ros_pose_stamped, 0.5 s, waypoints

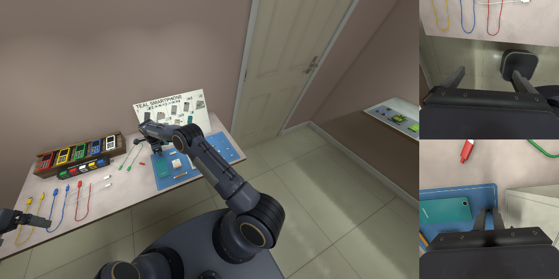R 623 52 14, 0 0 -100, 100 1 0, 16. L 324 470 225, 0 0 -100, 0 -100 0, 110. Base. Head -24 50. Camera 44 -29 736, 59 -26 -77, -40 -92 0
right_pose: {position: {x: 0.6231, y: 0.0518, z: 0.0141}, orientation: {x: 0.705, y: 0.709, z: -0.001, w: 0.001}}
right_gripper: {position: 0.0159}
left_pose: {position: {x: 0.3242, y: 0.4702, z: 0.2249}, orientation: {x: 1.000, y: 0.000, z: -0.001, w: 0.001}}
left_gripper: {position: 0.1100}
base: {forward: 0.0000, left: 0.0000, turn_left: 0.000}
head: {pan: -0.415, tilt: 0.870}

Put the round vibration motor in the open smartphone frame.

right_pose: {position: {x: 0.6225, y: 0.0529, z: 0.0134}, orientation: {x: 0.705, y: 0.710, z: -0.001, w: 0.001}}
right_gripper: {position: 0.0089}
left_pose: {position: {x: 0.3243, y: 0.4697, z: 0.2250}, orientation: {x: 1.000, y: 0.000, z: 0.000, w: 0.001}}
